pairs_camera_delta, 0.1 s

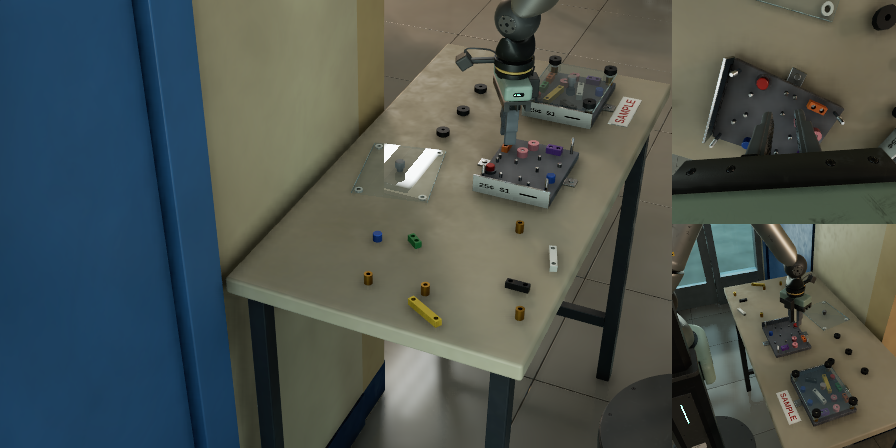R 309 -163 1940, 2 82 57, -5 -57 82, 25. Camera 1849, -3 -82 -57

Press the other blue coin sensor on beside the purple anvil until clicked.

position x=-44 y=+23 z=-31 rotation rx=-0.1 ry=+0.0 rz=+0.0 grip=+3
